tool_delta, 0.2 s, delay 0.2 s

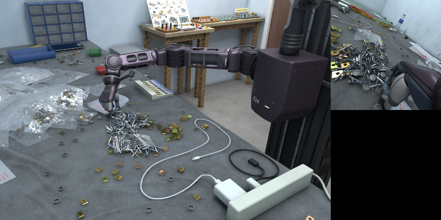R -194 503 955, 20 98 -7, -33 1 -94, 0, tips 15 33 90, 16 45 91, 6 37 53, -8 34 48, -18 34 44. Base. Camera 512, 0 45 89, 100 -1 0

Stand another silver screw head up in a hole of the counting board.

R494500466t500501499i500498499m500500503r500501502l500500502 B500500500
